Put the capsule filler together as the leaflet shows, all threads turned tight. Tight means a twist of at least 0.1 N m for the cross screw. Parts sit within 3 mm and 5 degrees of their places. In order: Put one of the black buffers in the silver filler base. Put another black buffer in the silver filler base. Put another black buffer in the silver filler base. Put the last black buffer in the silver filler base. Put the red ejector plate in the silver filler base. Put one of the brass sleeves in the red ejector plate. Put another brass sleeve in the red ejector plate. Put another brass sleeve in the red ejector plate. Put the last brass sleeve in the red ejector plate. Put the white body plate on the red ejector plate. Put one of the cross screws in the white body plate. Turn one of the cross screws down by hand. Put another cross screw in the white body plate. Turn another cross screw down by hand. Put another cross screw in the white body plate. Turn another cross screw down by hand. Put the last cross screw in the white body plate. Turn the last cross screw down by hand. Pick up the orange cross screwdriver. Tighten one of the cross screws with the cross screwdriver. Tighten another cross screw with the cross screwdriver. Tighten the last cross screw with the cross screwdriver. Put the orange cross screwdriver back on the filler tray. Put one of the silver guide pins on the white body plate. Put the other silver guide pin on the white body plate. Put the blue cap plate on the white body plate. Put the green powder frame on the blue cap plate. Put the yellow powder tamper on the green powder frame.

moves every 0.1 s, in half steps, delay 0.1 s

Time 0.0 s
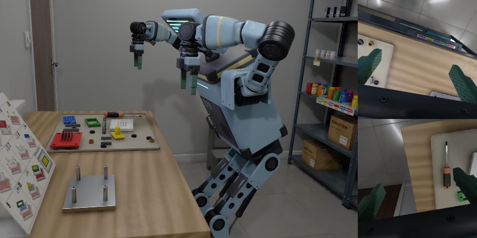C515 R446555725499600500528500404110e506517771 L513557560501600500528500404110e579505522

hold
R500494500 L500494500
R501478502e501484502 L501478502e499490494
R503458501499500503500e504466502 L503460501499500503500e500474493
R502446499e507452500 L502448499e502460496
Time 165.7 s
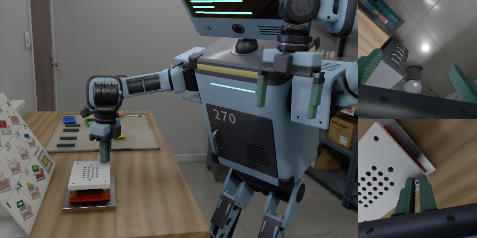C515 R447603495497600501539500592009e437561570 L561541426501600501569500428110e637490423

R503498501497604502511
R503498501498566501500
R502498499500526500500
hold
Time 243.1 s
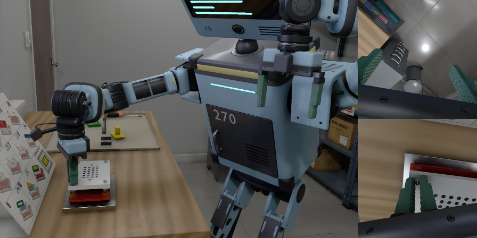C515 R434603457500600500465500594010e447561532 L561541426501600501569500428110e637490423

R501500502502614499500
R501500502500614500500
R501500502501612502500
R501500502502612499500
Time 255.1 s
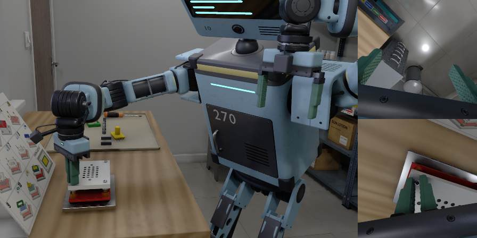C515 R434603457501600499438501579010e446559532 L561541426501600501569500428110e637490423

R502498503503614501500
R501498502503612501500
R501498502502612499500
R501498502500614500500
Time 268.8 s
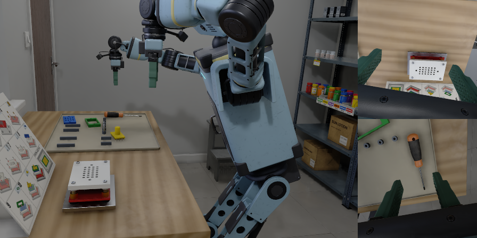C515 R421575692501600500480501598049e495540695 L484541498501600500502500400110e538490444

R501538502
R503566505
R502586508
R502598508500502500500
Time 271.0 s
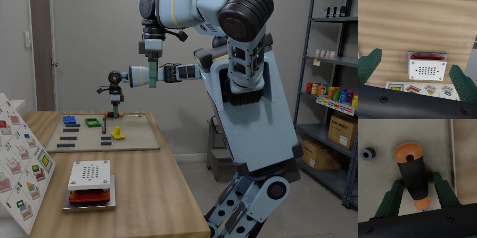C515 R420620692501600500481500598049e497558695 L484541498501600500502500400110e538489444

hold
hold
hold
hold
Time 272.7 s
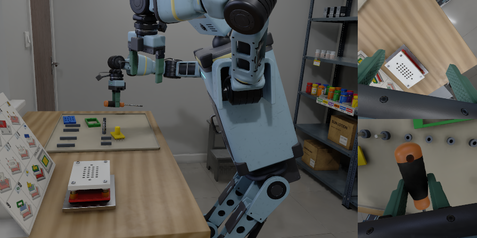C515 R429595649501598482449516584032e495553695 L477537500500599516581509442100e541485448

R520474390484474505500 L488502503511442491500
R522474390484476505500 L489504502510442489500
R522474390484476505500 L489504502512442488500
R521474389485476507500 L488504503512442488495e500506496
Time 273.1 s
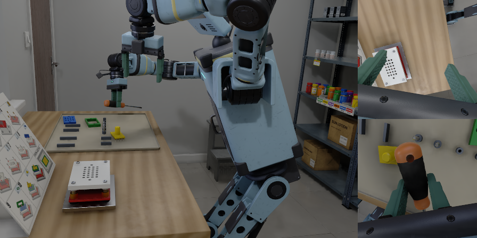C515 R433590625501596472433522571032e490554689 L475538501500597524598505482095e542483449

R521474389485476507500e468498463 L488504503511442487500e497508495
R522474390486476508500 L488506503511442484497e499498503
R521472391486476508500 L488506503511444484500e497500499
R522474390486476508500 L486506504511444484500e494508494
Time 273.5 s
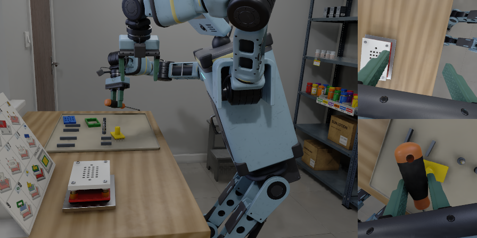C515 R437585604502593464422524557032e484554683 L473539501499595530598495520087e542483449

R521474389485476509500 L485506502512444481500
R521474389486476511500 L487506501511444479495
R521472391486478511500 L488504503511444479500e495504496
R522474390486478511500 L488506503511444479500e493508492
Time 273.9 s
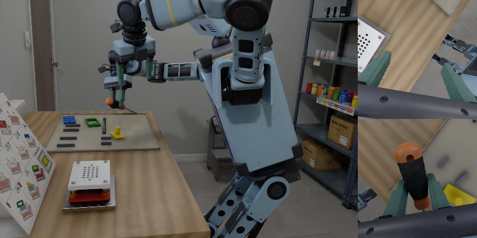C515 R442579577502589454410522538032e475555667 L469540502498593538576476561082e540484449

R522474390484478512500 L487508501513444478500e495502499
R522474390485478514500 L487508501512446477495e493506497
R521472391485478514500 L486506504512446474500e492506498
R521474391485480514500 L488506503512446474500e492500502
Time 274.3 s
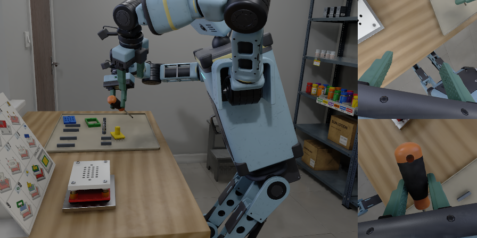C515 R446574556502584446404517522032e471554656 L467542502498590544545462581077e539485448

R522472390485480514500 L488504503512448474500e492504495
R522474390486480516500 L488504503511448472495e491504496
R521476396486482516500 L487506501510448470500e490500503
R518476407488484514500 L487506501510448470500e490506499
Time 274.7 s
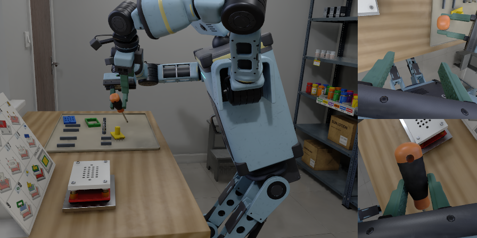C515 R451568530503578437400507504032e468553635 L464543503498586551496449586072e537485448

R514480431490486511500 L486506504512450469500e490506499
R509486453492492507500 L486506504512450469495e490498503
R503494477495496503500 L486506504511450468500e489504497
L488504503512450467497e489506497
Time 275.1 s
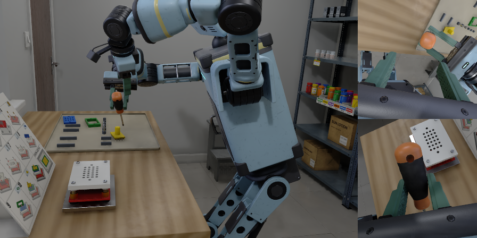C515 R453564518503574433400501497032e468551626 L461544503497582557453449572067e534486448

R500502500500500500500 L488506503511452465500e489508497
L488504503511454465500e489508497
L488506503513454464500e488502503
L487506501512452462495e488502503
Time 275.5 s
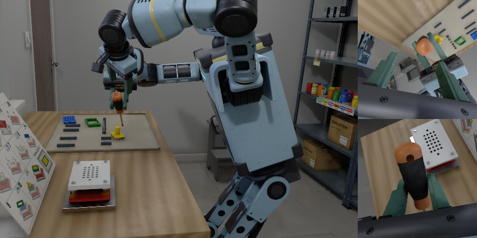C515 R454565518503574433400501497032e468552626 L458545504498578563420461545064e532487448

L485504502511454460500e488502503
L488504503512456462500e485510495
L488506503510460463500e488508496
L489504502510462466497
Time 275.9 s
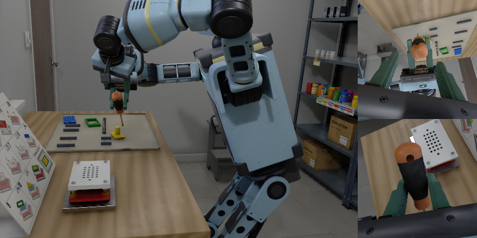C515 R453565518503574433400501497032e468552626 L456546504498574568403481517059e530488448

L492506502507472473500
L495502503506482482500e495504499
L498500501504490491500
L499500498
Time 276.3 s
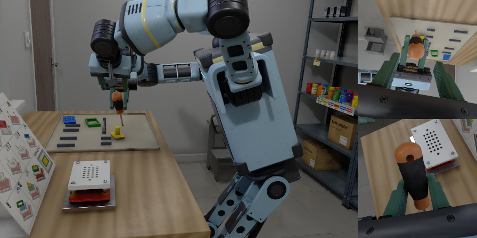C515 R453565519503574433400501497032e468552626 L454547505498571571400499498056e528488449

hold
hold
L503514512499502498500
L505528523497502499500
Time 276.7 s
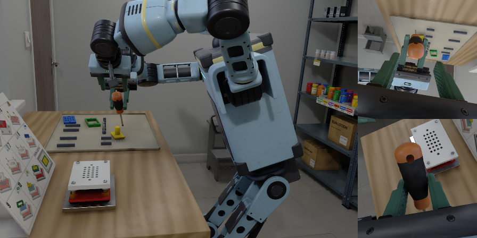C515 R454565518503574433400501497032e468551626 L454548506498571571400500498056e527489449

L503540536498502501500e482510501
L502544541500502500500e477522493
L502542538e475520494
L502530529e482508501
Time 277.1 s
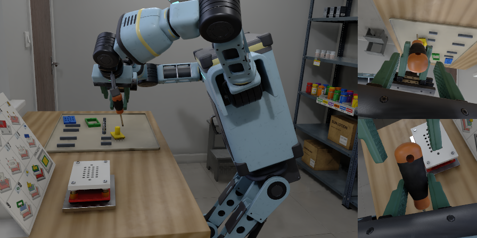C515 R453565518503574433400501497032e468552626 L455557514499571570400500499056e522492448

L500516516e489502505
Le497502502
hold
L500500500500500500460
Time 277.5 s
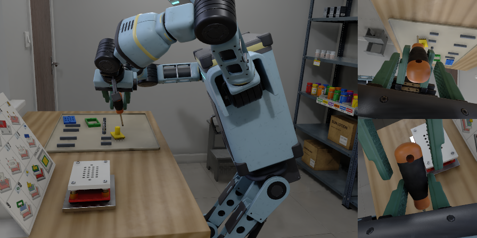C515 R453565519503574433400501497032e468552626 L455559516499571570400500499056e521492449

L500500500500500500460
L500500500500500500460
L500500500500500500464
hold
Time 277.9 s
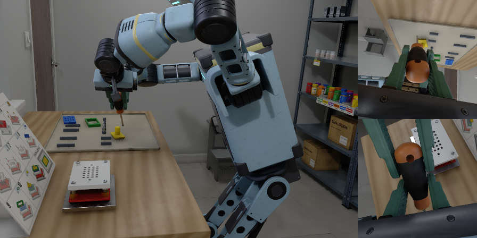C515 R454565518503574433400501496032e468552626 L454559516499571570400500499033e521492449

hold
hold
hold
R498500501500500500520
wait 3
R500494504
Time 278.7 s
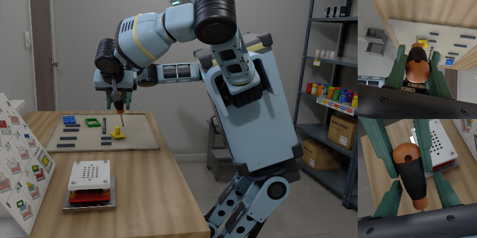C515 R453565519503574433400501497052e468552626 L455559516499571570400500499033e521492449

R501484513
R501468528
R498454543
R497442553 L499490498
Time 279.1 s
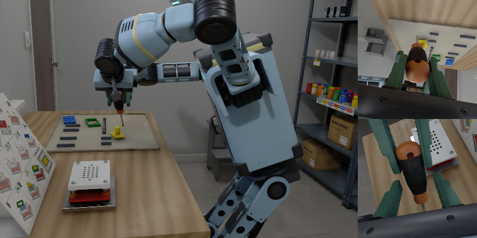C515 R453560523503574433400501497052e467549630 L455559516499571570400500499033e521492449

R497438556 L497476495
R499446548 L492468491495504503500
R497462534 L491472485488512507500e500490507
R498480520 L490484483484518512500e494500501
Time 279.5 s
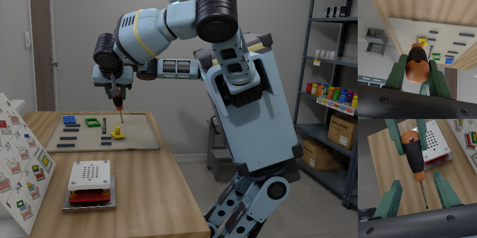C515 R453548534503574433400501497052e467544637 L453554514500573568400499501033e522490450

R500492507 L492494486481522514500e490508499
L494500487476524515500e489504505
L494498487473524514500e488500507
L494496487472524512500e485502507
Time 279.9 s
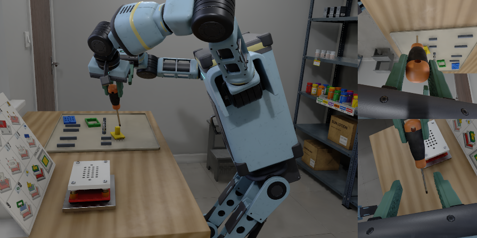C515 R453546535503574433400501496052e467543638 L452553511502583555402490519033e519491451

R500500500 L494500487471524510500e484502508
L493500485471524510500e484498512
L493498485471524510500e483500510
L494500483470522509500e481506507
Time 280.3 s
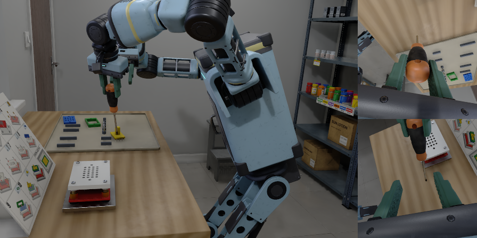C515 R453546535503574433400501496052e467543638 L451552508503592538407488536033e517491453

L493500481467520508500e479508508
L491500482469520507500e478508511
L491498485471518506500e479504512
L493498485474516504500e481502511
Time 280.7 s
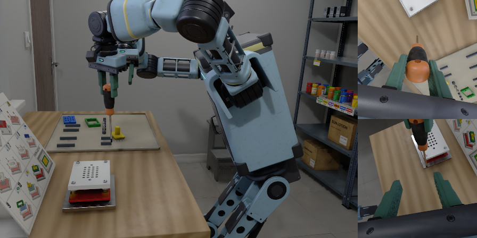C515 R453546535503574433400501496052e467543638 L449552504501599515415493552033e513492454

L495498489480510503500e486502508
L499500494488506500500e491504505
L499500498
hold
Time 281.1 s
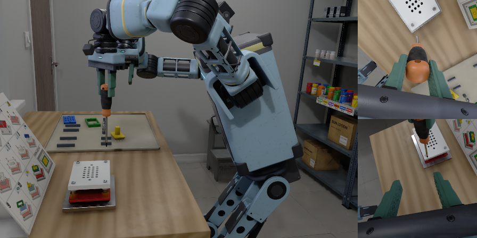C515 R453546535503574433400501496052e467543638 L448552501500600500420500560033e509493456

hold
R500500500
L501492497
L502482492
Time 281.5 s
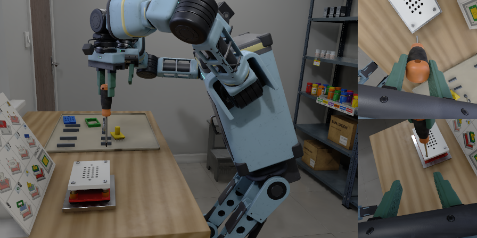C515 R453546535503574433400501496052e467543638 L448552501500600500420500560033e509493456

L504484484500506500500
L507504477498518501500
L508520474500524500500
L505524478500520500500
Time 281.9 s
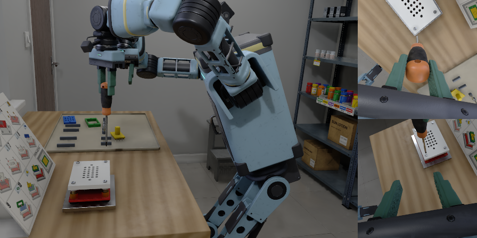C515 R453546535503574433400501496052e467543638 L449552497500600500427500568033e512494453

L502518485500512500500
L503508493
L502502499
hold
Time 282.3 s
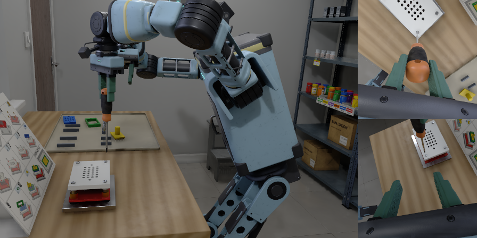C515 R453546535503574433400501496052e467543638 L450554495500600500431500572033e512496451

hold
L496516498500504500500
L494530494500508500500
L495530496
L497522499
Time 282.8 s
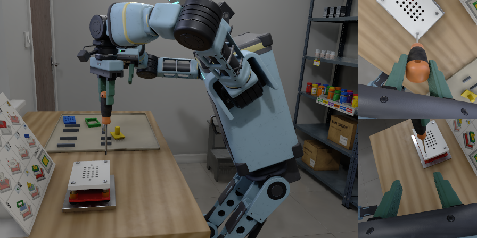C515 R453546535503574433400501496052e467543638 L449557494500600500433500574033e512497451

L500516500
L500512500
L500510500
L500510500
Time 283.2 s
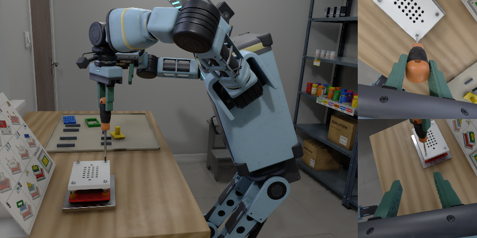C515 R453546535503574433400501496052e467543638 L449562494500600500433500574033e511498451

hold
hold
L500506500500542500500e497516490
L502506499500584500500
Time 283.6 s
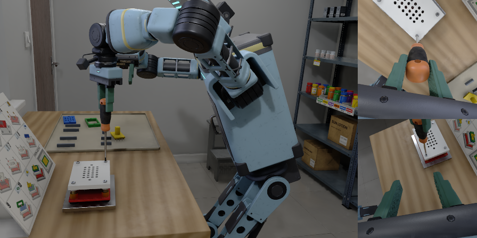C515 R453546535503574433400501496052e467543638 L449562494500600499442500581033e510499450

L502506499500600500500
L502506499500602500500
L500506500500602500500e494524487
L499506498500602500500
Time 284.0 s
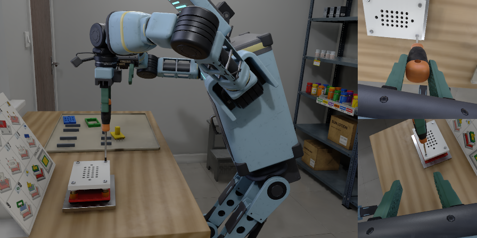C515 R453546535503574433400501496052e467543638 L449562494500600499503501600033e510502449

L499506498500602500500
L499506498500602500500
L499506498500602500500e497524488
L499506498500602500500
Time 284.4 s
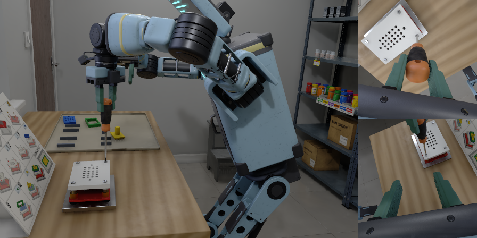C515 R453546535503574433400501496052e467543638 L449562494500600499576501565033e509506446

L499506498500602500500
L499506498500604500500
L499504498500604500500e498518492
L497504499500602500500
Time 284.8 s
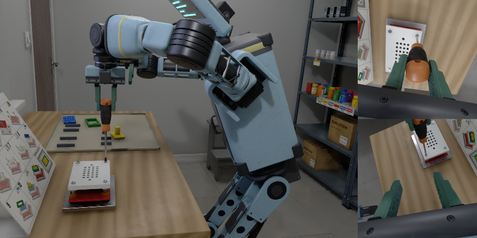C515 R453546535503574433400501496052e467543638 L449562493500600499600500495033e508509445

L498504501500602500500
L498504501500602500500e498518492
L498504501500602500500
L498504501502596499500
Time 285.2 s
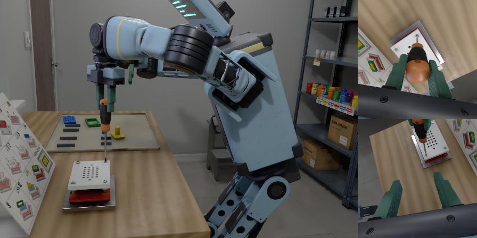C515 R453546535503574433400501496052e467543638 L449562493500600499576499435033e507511445

L498504501503562501500
L500504500503526501500
hold
hold
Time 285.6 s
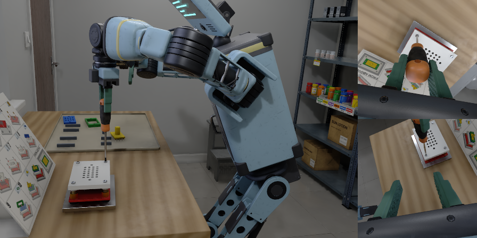C515 R453546535503574433400501496052e467543638 L449562493500600499549500413033e507512444

L499504503500498500500
L499502503500496500500
L498488501503496501500
L498470497503496501500
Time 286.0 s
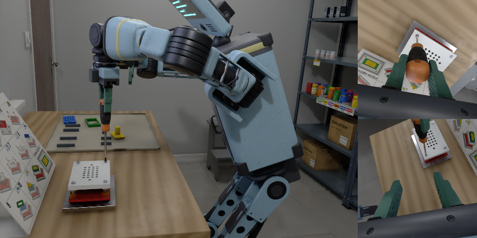C515 R453546535503574433400501496052e467543638 L449562493500600499550499414033e507512445

L494452487503486501500
L492446479500470500500e503486505
L493460476500440500500e505486504
L492480479500412500500e505490501
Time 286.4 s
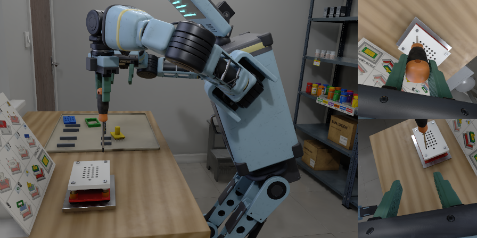C515 R453546535503574433400501496052e467543638 L447552490500600500570500429033e508509445

L491490477500400500500
L491494477502396499500
L490498476502396499500
L489500474500396500500e506496499
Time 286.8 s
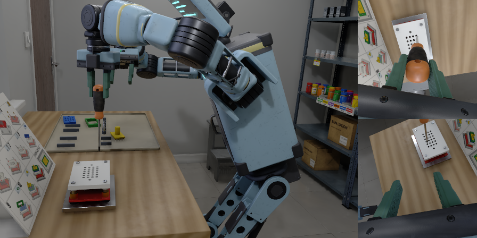C515 R453546535503574433400501496052e467543638 L445550485500600500600500497033e510506446

L490502471500398500500e507500496
L490504471501396502500e508496498
L488502470501396502500e506494499
L488504470500396500500
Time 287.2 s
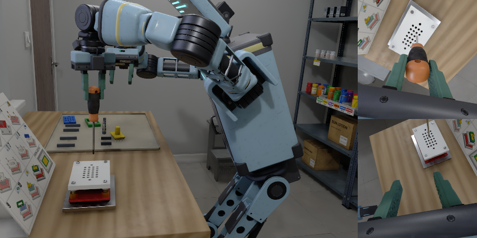C515 R453546535503574433400501496052e467543638 L443551479500600500580500560033e511506445

L487504471502396499500
L488506472503396501500
L488504470501396502500e503496501
L488502470500396500500e501498502
